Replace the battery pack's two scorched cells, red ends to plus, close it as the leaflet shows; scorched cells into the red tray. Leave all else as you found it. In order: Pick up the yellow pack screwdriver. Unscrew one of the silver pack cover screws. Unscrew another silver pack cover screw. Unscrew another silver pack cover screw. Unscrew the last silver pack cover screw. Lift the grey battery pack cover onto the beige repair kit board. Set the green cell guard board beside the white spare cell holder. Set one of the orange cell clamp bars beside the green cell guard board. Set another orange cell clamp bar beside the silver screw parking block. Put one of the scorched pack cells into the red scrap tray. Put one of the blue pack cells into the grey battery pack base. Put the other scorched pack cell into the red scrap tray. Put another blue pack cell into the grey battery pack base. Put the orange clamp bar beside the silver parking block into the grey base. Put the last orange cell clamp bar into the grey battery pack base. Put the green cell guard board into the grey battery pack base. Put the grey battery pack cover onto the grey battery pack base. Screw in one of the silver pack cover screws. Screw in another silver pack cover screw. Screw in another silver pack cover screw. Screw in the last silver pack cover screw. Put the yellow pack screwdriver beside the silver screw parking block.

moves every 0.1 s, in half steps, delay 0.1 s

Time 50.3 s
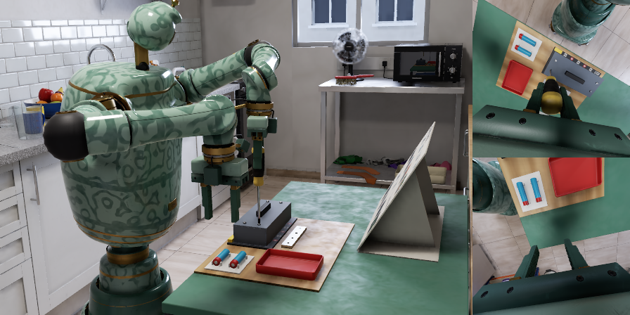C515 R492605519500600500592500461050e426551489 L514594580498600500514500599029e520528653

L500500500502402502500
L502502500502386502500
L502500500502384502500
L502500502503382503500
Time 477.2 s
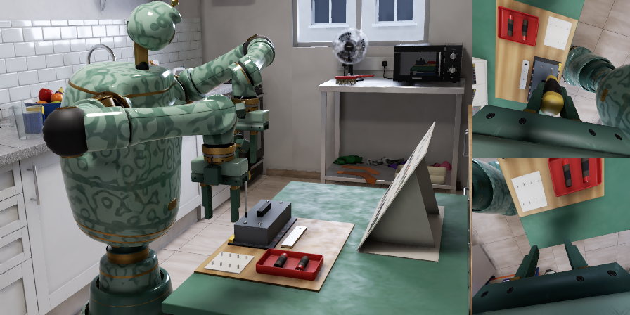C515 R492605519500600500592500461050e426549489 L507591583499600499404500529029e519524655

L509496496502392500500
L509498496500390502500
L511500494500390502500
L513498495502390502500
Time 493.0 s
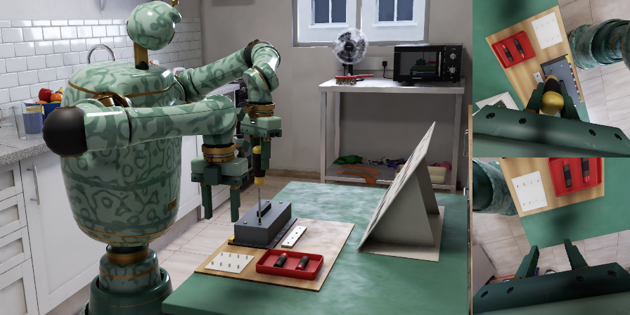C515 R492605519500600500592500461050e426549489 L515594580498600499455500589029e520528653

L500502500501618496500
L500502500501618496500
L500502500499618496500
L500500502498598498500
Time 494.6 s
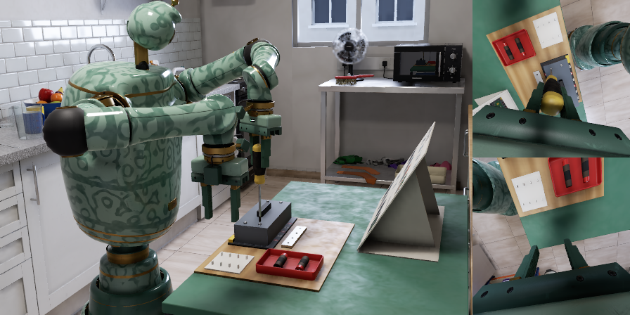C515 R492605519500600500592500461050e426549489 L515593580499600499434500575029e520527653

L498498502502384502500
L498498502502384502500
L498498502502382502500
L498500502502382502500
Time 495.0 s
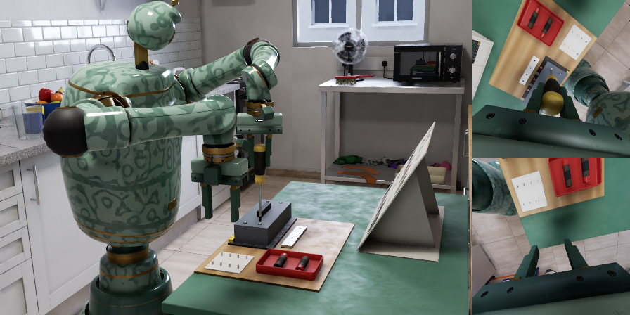C515 R492605519500600500592500461050e426549489 L515593580500600498400500496029e520527653

L498500500502384502500
L498498500502384502500
L498498500503384503500
L498498500503384503500
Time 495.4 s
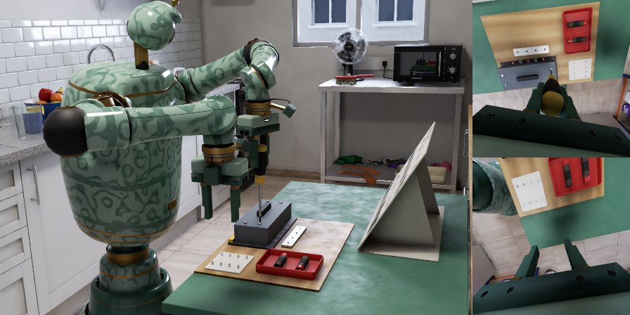C515 R492605519500600500592500461050e426549489 L515593580501600499440499420029e520527653

L498500500502382502500
L498498500502382500500
L500498500502384502500
L500498500502384502500
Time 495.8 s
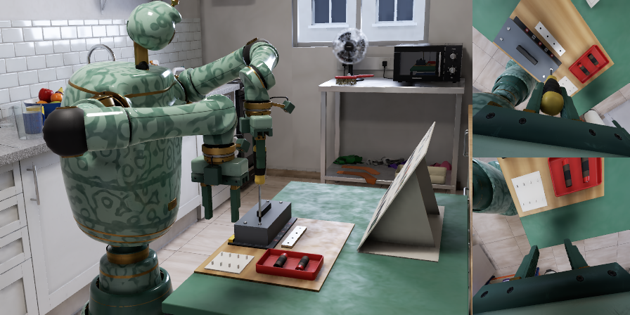C515 R492605519500600500592500461050e426549489 L515593579502600500525500403029e519527652

L500500500502414502500
L498498500502462500500
L498498500500492500500
hold
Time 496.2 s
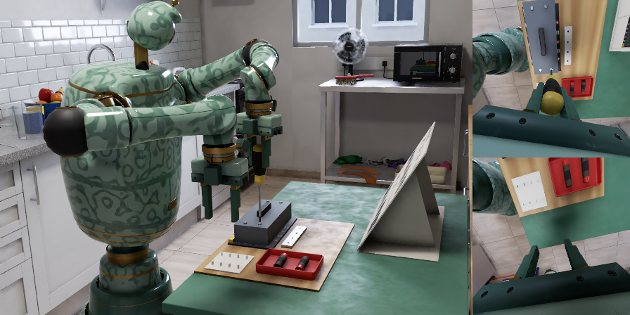C515 R492605519500600500592500461050e426549489 L515593579501600501576500435029e519527651

L500500502500500500500
L500502502
L500506500
L500508500500504500500
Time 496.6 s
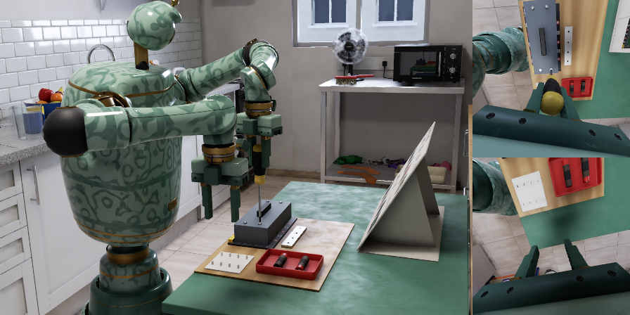C515 R492605519500600500592500461050e426549489 L515593579501600501576500435029e519527651

L500506502498540500500
L500502502498586498500
L500502502499610496500
L500502502499616496500
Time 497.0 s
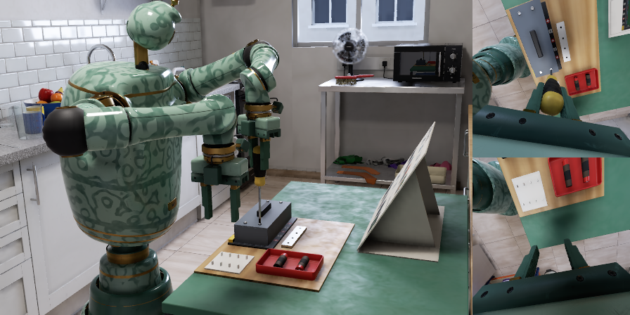C515 R492605519500600500592500461050e426549489 L515594579501600500552500414029e519528651

L499502504498618498500
L499502504498618498500
L499502504498618498500
L502502502499618496500
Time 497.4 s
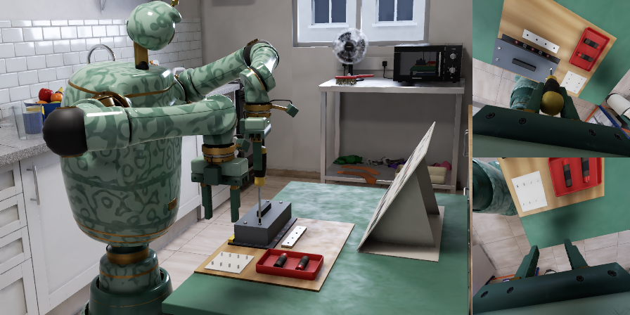C515 R492605519500600500592500461050e426549489 L515594580501600499467499406029e520527652

L502502502499618496500
L502502502498618498500
L502502502498618498500
L502502502499618496500
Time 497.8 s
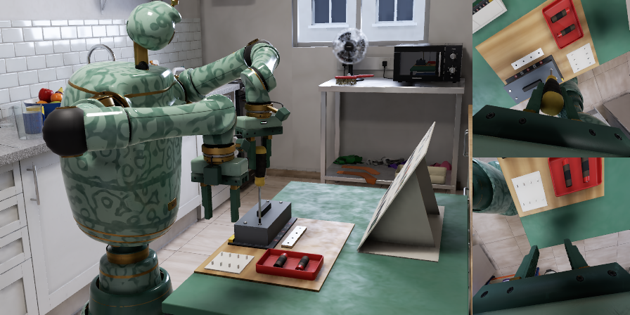C515 R492605519500600500592500461050e426549489 L515594580500600498406499467029e520527653

L502502500499618496500
L502502500499618496500
L502502500499618496500
L500502500499618496500
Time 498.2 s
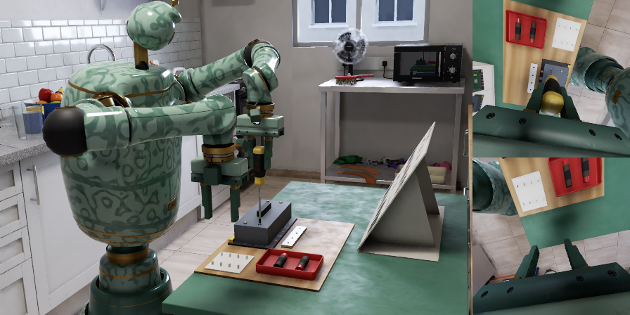C515 R492605519500600500592500461050e426549489 L515594580499600498415500552029e520528653

L500502500499618496500
L500502500499618496500
L500502500498618498500
L500502500498618498500
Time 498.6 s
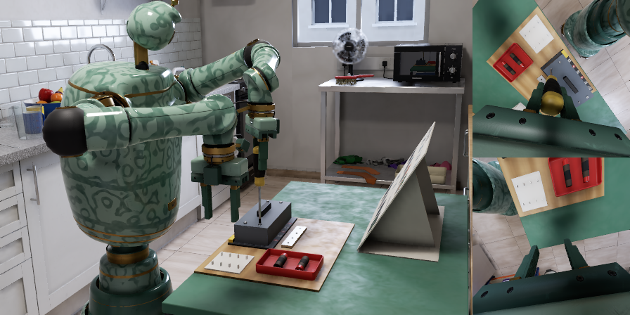C515 R492605519500600500592500461050e426549489 L515594580498600499487501599029e520528652

L498502500499618496500
L498502500499616496500
L498498500500578498500
L500494502500532498500
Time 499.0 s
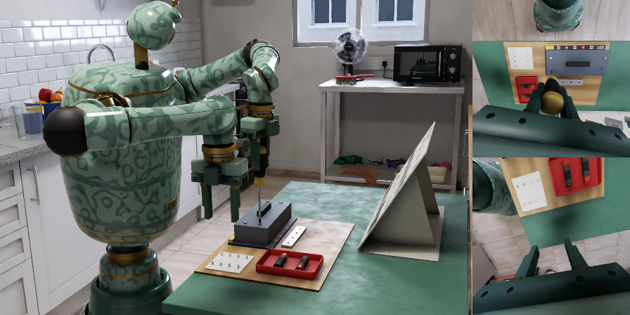C515 R492605519500600500592500461050e426549489 L515594579499600501568500573029e519527651

L500490502500496500500
L500490502502446500500
L500496502502404502500
L500498502502386502500
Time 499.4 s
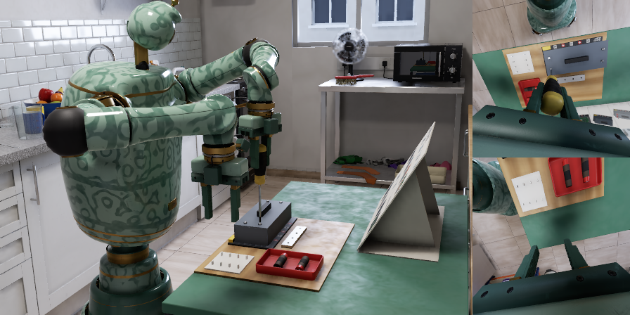C515 R492605519500600500592500461050e426549489 L515593579499600501565500576029e519526651

L500498502502384502500
L500498502502384502500
L498500502502384502500
L498500502502384502500
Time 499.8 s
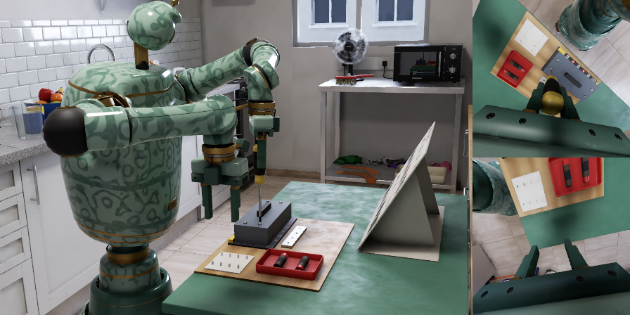C515 R492605519500600500592500461050e426549489 L515593580498600500483500599029e519527652

L500498502502384502500
L500498502502384502500
L498498502502382502500
L498498500502382502500
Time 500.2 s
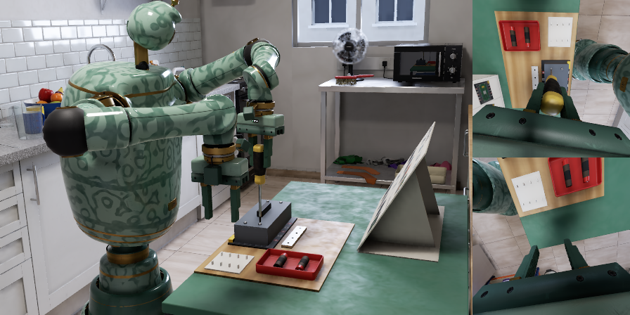C515 R492605519500600500592500461050e426549489 L515593580499600499413500550029e520527653

L498498500502384502500
L498498502502384502500
L498498502502384500500
L498500500502382502500
